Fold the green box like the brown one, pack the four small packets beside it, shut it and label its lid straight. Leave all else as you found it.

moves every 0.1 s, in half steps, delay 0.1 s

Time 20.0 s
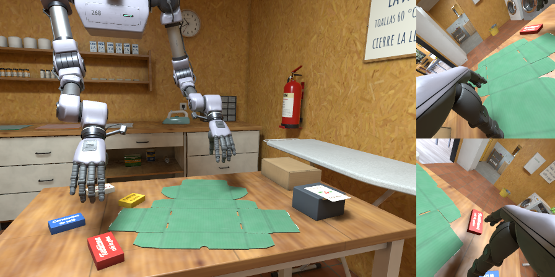C510 R427561417500600500528500404096t515488623i526605624m505606625r484606622l460602603e373474495 L509555492500600500472500596096t515512623i526395624m505394625r484394622l460398603e469476583

hold
B499503499
B498510496
B496520491
B494530487
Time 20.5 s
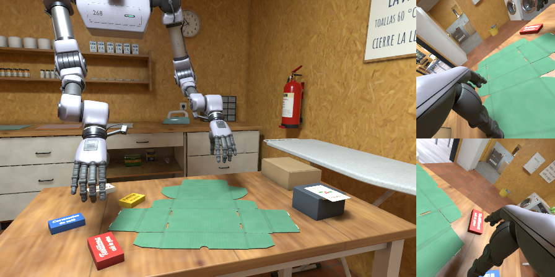C510 R429561418500600500528500404096t515488623i526605624m505606625r484606622l460602603e374474496 L510555493500600500472500596096t515512623i526395624m505394625r484394622l460398603e470476583

B492539483
B491547479
B490553476
B489560473
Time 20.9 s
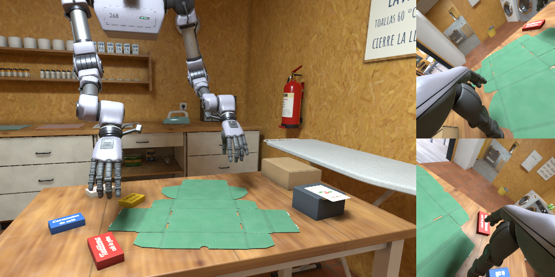C510 R437561425500600500522500403096t515488623i526605624m505606625r484606622l460602603e386474505 L523555495500600500478500597096t515512623i526395624m505394625r484394622l460398603e486476587

B488564472
B488566471
B488566471
B488567470
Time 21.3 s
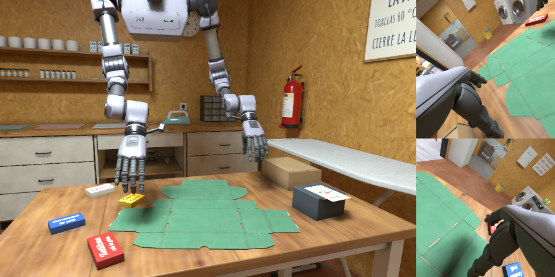C510 R452561434500600500514500401096t515488623i526605624m505606625r484606622l460602603e407474518 L544555497500600500486500599096t515512623i526395624m505394625r484394622l460398603e514476592

B488565471
B489562472
B490555475
B491548478
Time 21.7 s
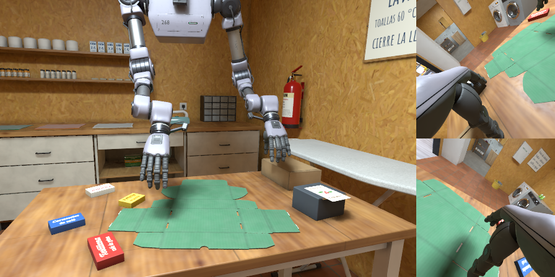C510 R468561442500600500505500400096t515488623i526605624m505606625r484606622l460602603e430474530 L565555497500600500495500600096t515512623i526395624m505394625r484394622l460398603e544476594

B492542482
B493535485
B494526489
B497515493
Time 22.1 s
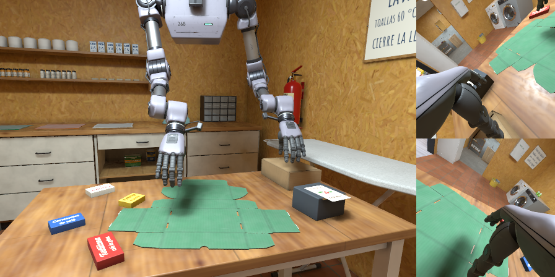C510 R478561447500600500500500400096t515488623i526605624m505606625r484606622l460602603e446474536 L578555496500600500500500600096t515512623i526395624m505394625r484394622l460398603e563476594

hold
hold
hold
hold
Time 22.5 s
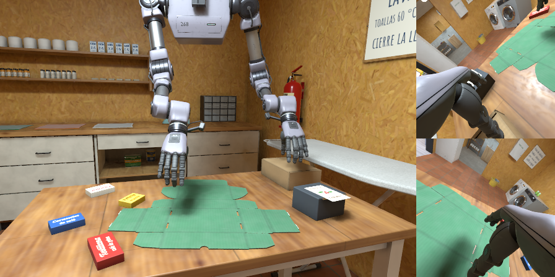C510 R479561447500600500499500400096t515488623i526605624m505606625r484606622l460602603e450474538 L579555495500600500501500600096t515512623i526395624m505394625r484394622l460398603e567476593

hold
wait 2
R500500497497500500500
R497498493494500501500
R494498491490500500500
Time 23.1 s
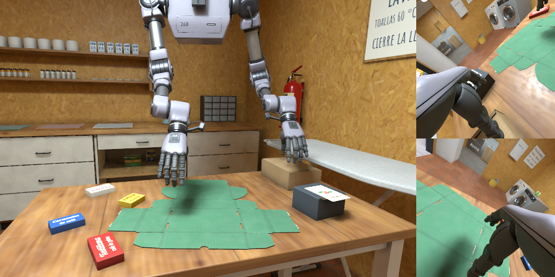C510 R479561447500600499499499400096t515488623i526605624m505606625r484606622l460602603e450474538 L579555495500600500501500600096t515512623i526395624m505394625r484394622l460398603e567476594

R492496484483500500500
R490492480476498500500
R492488477470496501500
R493484475466494500500
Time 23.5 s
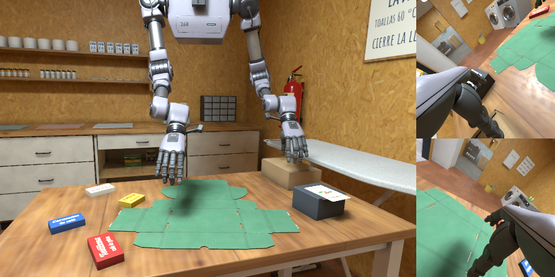C510 R478560443500599487500487401096t515488623i526605624m505606625r484606622l460602603e449474539 L579555495500600500501500600096t515512623i526395624m505394625r484394622l460398603e567476593

R497474473461490496500
R500462473455486494500
R504448471451482492500
R512428469447476489500
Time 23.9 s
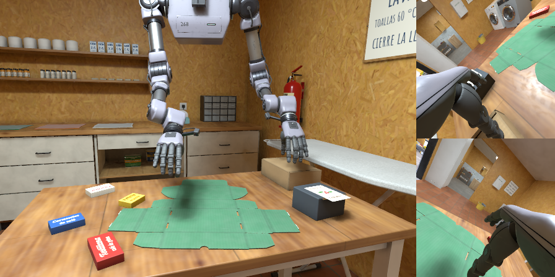C510 R477554436504591459506459409096t515488623i526605624m505606625r484606622l460602603e447476542 L579555495500600500501500600096t515512623i526395624m505394625r484394622l460398603e567476593

R520408472445466485500
R530396482448454482500
R534400497460446483500
R532410511472440487500
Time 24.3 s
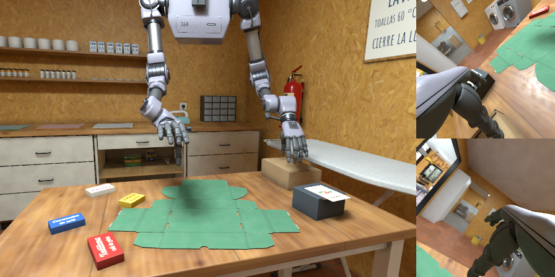C510 R482535430526568431519426435096t515488623i526605624m505606625r484606622l460602603e444477544 L579555496500600500501500600096t515512623i526395624m505394625r484394622l460398603e567476593

R524428525486438495500
R514444532499438504500
R497464538513444512500
R482478539523452519500
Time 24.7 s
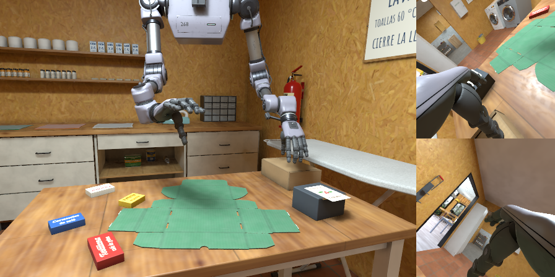C510 R489519435558558443541419458096t515488623i526605624m505606625r484606622l460602603e441477544 L579555495500600500501500600096t515512623i526395624m505394625r484394622l460398603e567476593

R465490541532460528500
R450498538538472533500
R435502535541482535500
R430500528540492537500
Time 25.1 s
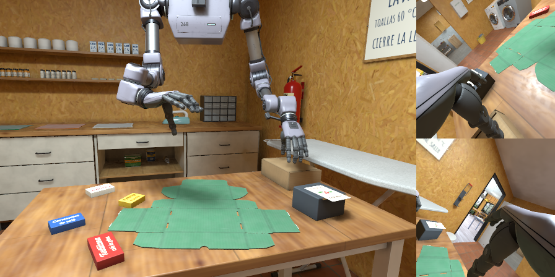C510 R482517445557579477567439458096t515488623i526605624m505606625r484606622l460602603e439477543 L579555495500600500501500600096t515512623i526395624m505394625r484394622l460398603e567476594

R427496526540500537500
R426492523539508535500
R429490520534514532500
R439488515527514527500
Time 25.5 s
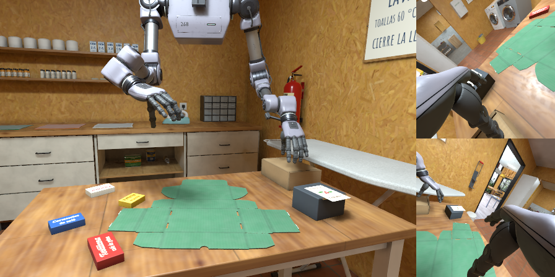C510 R465517453534594504579473445096t515488623i526605624m505606625r484606622l460602603e436477541 L579555495500600500501500600096t515512623i526395624m505394625r484394622l460398603e567476594

R452488512521514522500
R464488509514512518500
R475492507511508513500
R488496503505504506500
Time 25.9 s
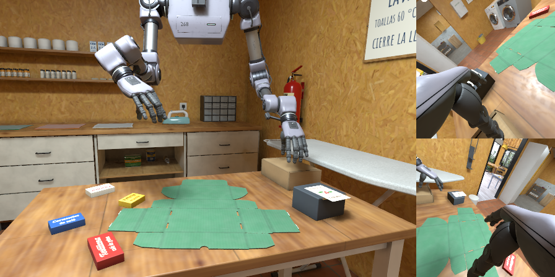C510 R453515456519597517575497434096t515488623i526605624m505606625r484606622l460602603e435477541 L579555495500600500501500600096t515512623i526395624m505394625r484394622l460398603e567476593

hold
R500500500
R500500500
hold
R497496500500498500500 L487488493497508500500
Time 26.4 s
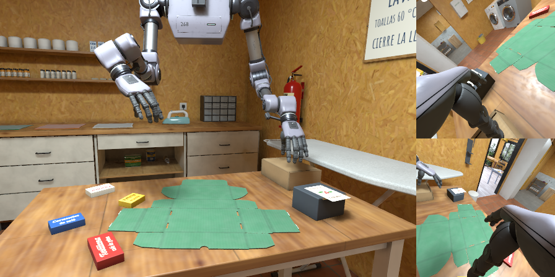C510 R451514457516597519574500433096t515488623i526605624m505606625r484606622l460602603e435477541 L579555495500600500501500600096t515512623i526395624m505394625r484394622l460398603e567476593

R493488503501494498500 L459458478492528504500
R488480503502490497500 L434432465488544506500
R485476504502488497500 L424422458487552508500
R485476504502488497500 L423422459486552509500
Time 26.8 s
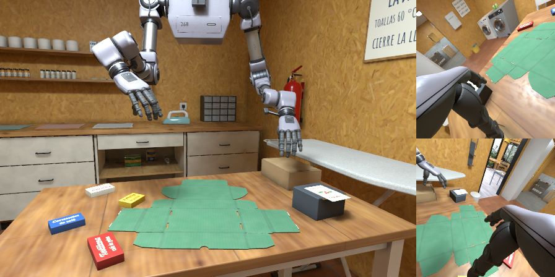C510 R450512457517596520577500436096t515488623i526605624m505606625r484606622l460602603e433476540 L571547491497600495519506598096t515512623i526395624m505394625r484394622l460398603e568476593

R486476502502488497500 L426422459486552509500
R485476504502488497500 L423420457486554509500
R486476502502488497500 L424420455486552509500
R486478505502488497500 L423420457486552509500
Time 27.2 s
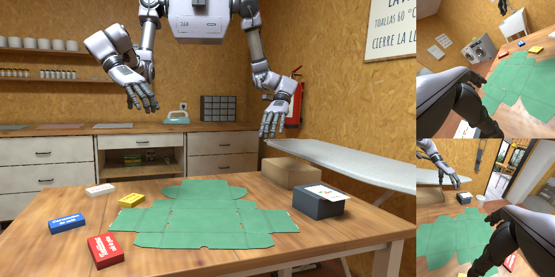C510 R447507458517596523582499443096t515488623i526605624m505606625r484606622l460602603e428475537 L554531482489599487554517583096t515512623i526395624m505394625r484394622l460398603e570477587

R488478503501488496500 L423422457486552509500
R485478504501488496500 L423422457486554509500
R485476504502488497500 L424422455486554509500
R488476503502488497500 L426422456486552509500
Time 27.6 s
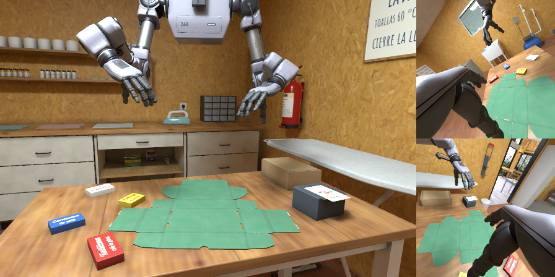C510 R444502459517595526587497451096t515488623i526605624m505606625r484606622l460602603e423473534 L537514473477596483580528553096t515512623i526395624m505394625r484394622l460398603e566480572

R488478503502488497500 L426422456486550509500
R485478504502488497500 L424420455486552509500
R485476504502488497500 L422420454487554508500
R488480503502490497500 L437432462488544506500
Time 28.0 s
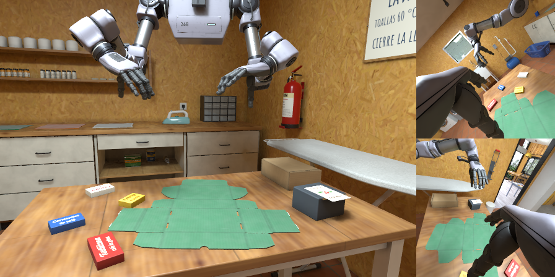C510 R441497460517594528591496459096t515488623i526605624m505606625r484606622l460602603e420471531 L521497463465592484591537516096t515512623i526395624m505394625r484394622l460398603e557479550

L464462479492524504500
R499498502 L492492497499506502500
hold
hold
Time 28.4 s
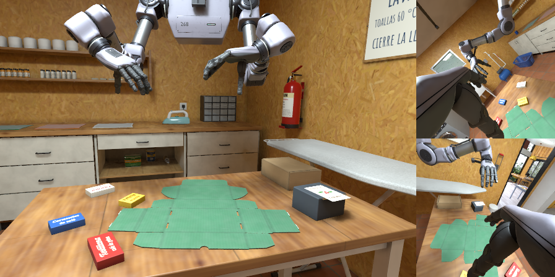C510 R439494461517594530593495464096t515488623i526605624m505606625r484606622l460602603e418470530 L512488459460590487591540495096t515512623i526395624m505394625r484394622l460398603e550476538

hold
hold
R500504500 L500504500
R500510500e500510500 L500510500e498510499
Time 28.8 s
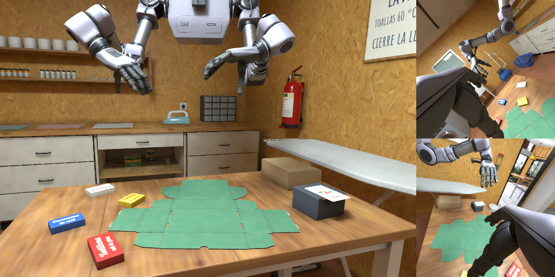C510 R439494461517594530593495463096t515488623i526605624m505606625r484606622l460602603e417470530 L512488459459590487591540495096t515512623i526395624m505394625r484394622l460398603e550476538

R500518500e500520500 L500518500e498520499
R500526500e498528499 L500526500e500528497
R501532498e498534499 L500532500e498534499
R500542500e500540500 L500540500e500540500
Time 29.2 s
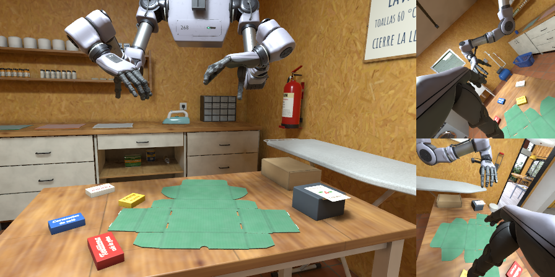C510 R439499461517594530593495463096t515488623i526605624m505606625r484606622l460602603e417474530 L512493459459590487591540495096t515512623i526395624m505394625r484394622l460398603e550479538

R500548500e502542501 L500548500e499542502
R500550500e502542501 L500552500e499540502
R500546500e502542501 L500546500e499542502
R500544500e500542500 L500542500e500542500
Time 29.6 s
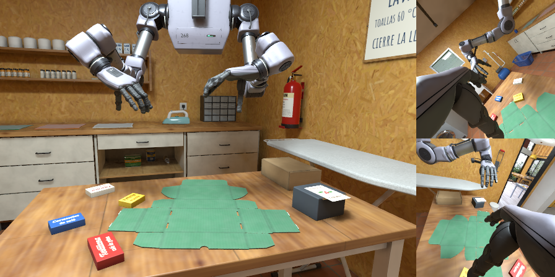C510 R439510461517594530593495463096t515488623i526605624m505606625r484606622l460602603e418482530 L512504458459590487591540496096t515512623i526395624m505394625r484394622l460398603e550488538

R500540500e500542500 L500540500e498542499
R500540500e500542500 L500542500e498542499
R500542500e500542500 L500544500e500542500
R500540500e500540500 L500540500e500540500
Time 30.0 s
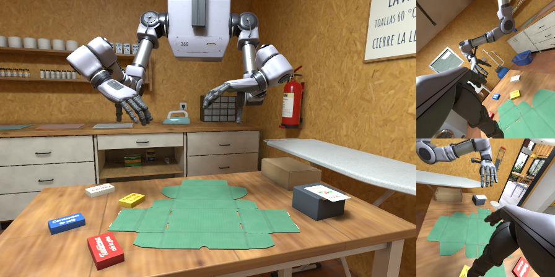C510 R439519461517594530593495463096t515488623i526605624m505606625r484606622l460602603e418492530 L512513459459590487591540496096t515512623i526395624m505394625r484394622l460398603e550497538

R500538500e500540500 L500536500e500540500
R500540500e500540500 L500538500e500540500
R500540500e500540500 L500542500e500540500
R500540500e500540500 L500542500e500540500
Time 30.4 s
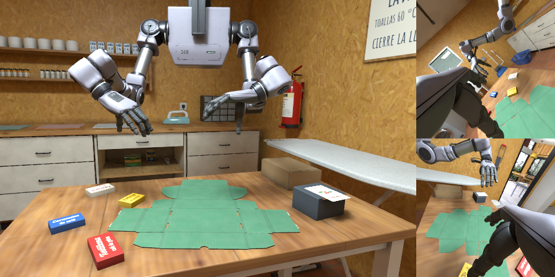C510 R439528461517594530593495463096t515488623i526605624m505606625r484606622l460602603e418500530 L512521458459590487591540496096t515512623i526395624m505394625r484394622l460398603e550506538

R500538500e500540500 L500538500e498540499
R500540500e500540500 L500540500e500540500
R500540500e500540500 L500540500e500540500
R500540500e500540500 L500540500e500540500
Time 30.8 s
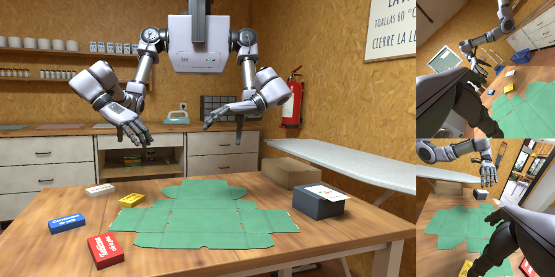C510 R439536461517594530593495463096t515488623i526605624m505606625r484606622l460602603e418509530 L512530458459590487591540496096t515512623i526395624m505394625r484394622l460398603e550515538

R500538500e498540499 L500538500e498540499
R500540500e500540500 L500540500e500540500
R500538500e500540500 L500538500e500540500
R500540500e500540500 L500538500e500540500
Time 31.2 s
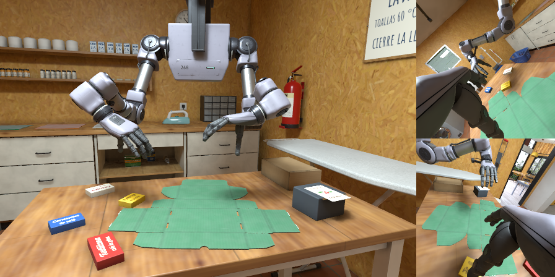C510 R439545461517594530593495463096t515488623i526605624m505606625r484606622l460602603e418518530 L512539459459590487591540496096t515512623i526395624m505394625r484394622l460398603e550524538

R500540500e500540500 L500540500e500542500
R500540500e500542500 L500542500e500542500
R500542500e500542500 L500542500e500542500
R500542500e500542500 L500540500e500542500
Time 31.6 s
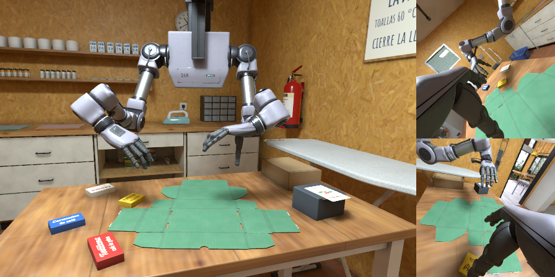C510 R439554461517594530593495463096t515488623i526605624m505606625r484606622l460602603e418527530 L512548459459590487591540496096t515512623i526395624m505394625r484394622l460398603e550533538

R500542500e500542500 L500542500e500542500
R500542500e500542500 L500544500e500542500
R500540500e500540500 L500540500e500540500
R500538500e498540499 L500538500e501540498
